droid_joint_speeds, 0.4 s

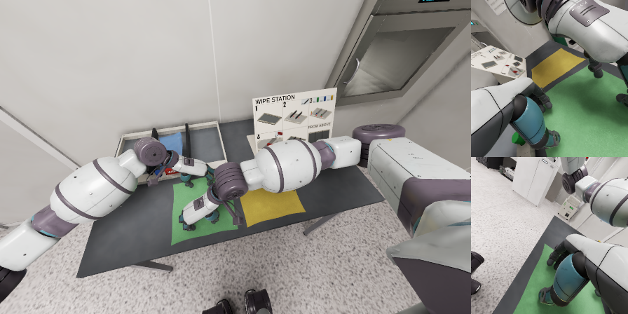R joints 82 42 -94 132 54 -51 6, 381 53 38, -1 0 -100, 4 100 0, 56, tips 21 19 153, 30 96 154, 6 96 154. L joints 63 43 -58 113 78 -67 -38, 549 43 40, 2 -1 -100, 5 100 -1, 56, tips 21 -20 154, 30 -96 155, 6 -97 154. Torso joints 486. Base. Head -15 52. Camera 185 -19 644, 60 -16 -78, -26 -97 0

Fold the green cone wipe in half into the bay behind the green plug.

[-0.01, -0.02, -0.05, -0.06, -0.04, 0.03, 0.01, 0.53, 0.000, 0.000, 0.000, 0.000, 0.000, 0.000, 0.000, 0.000, 0.000, -0.04, -0.02, -0.02, -0.06, -0.03, 0.04, -0.07, 0.53, 0.000, 0.000, 0.000, 0.000, 0.000, 0.000, 0.000, 0.000, 0.000, -0.002, 0.000, 0.000, 0.000, 0.00, 0.00]
